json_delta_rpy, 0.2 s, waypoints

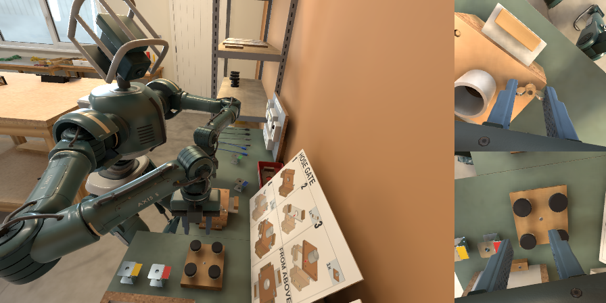R 408 -294 151, 0 1 -100, 96 27 0, 44. L 345 -56 83, 0 0 -100, -59 81 0, 32. Base. Camera 543 -616 606, -18 83 -53, 97 25 6

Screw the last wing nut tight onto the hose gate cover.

{"right": {"position": {"x": 0.0, "y": 0.1, "z": 0.2}}, "left": {"position": {"x": 0.0, "y": -0.1, "z": -5.0}, "rotation": {"roll": 0.5, "pitch": 0.2, "yaw": -11.0}, "grip": 0.01}, "base": {"forward": -0.2, "left": 0.2, "turn_left": 0.0}}
